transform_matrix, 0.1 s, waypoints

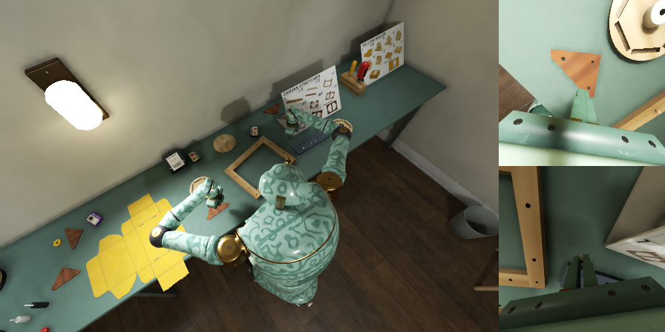R 558 -413 842, 0 -1 -100, 55 -84 0, 6. L 415 189 855, 0 1 -100, 68 -74 -1, 0. Base. Camera -107 198 1999, 47 -21 -86, -53 -84 -9
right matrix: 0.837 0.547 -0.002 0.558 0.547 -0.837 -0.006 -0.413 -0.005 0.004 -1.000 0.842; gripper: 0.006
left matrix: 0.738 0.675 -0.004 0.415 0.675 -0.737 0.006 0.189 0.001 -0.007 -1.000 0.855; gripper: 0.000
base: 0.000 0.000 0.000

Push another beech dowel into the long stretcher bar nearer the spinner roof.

right matrix: 0.896 0.444 0.004 0.604 0.444 -0.896 -0.001 -0.320 0.003 0.003 -1.000 0.842; gripper: 0.000
left matrix: 0.729 0.685 -0.002 0.415 0.685 -0.729 0.005 0.189 0.002 -0.005 -1.000 0.855
